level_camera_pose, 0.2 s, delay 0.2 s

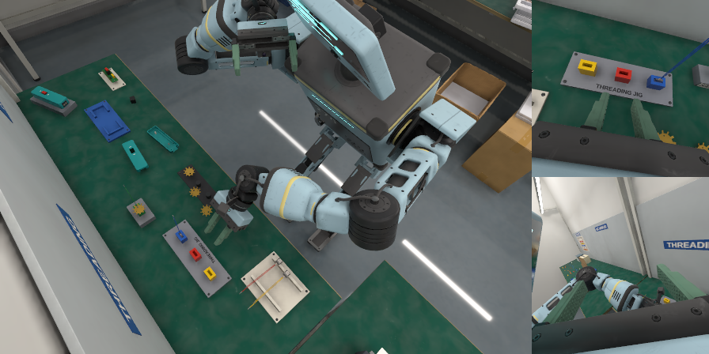R 26 448 557, 7 7 -99, -99 10 -6, 110. L -96 844 330, -50 74 -45, -65 2 76, 36. Base. Camera 1702, 5 85 53, 100 -6 0
R506612389507507401401510494110 L476711332450574455435502576036 B500500500

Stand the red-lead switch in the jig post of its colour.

L491711325477595479435501576036
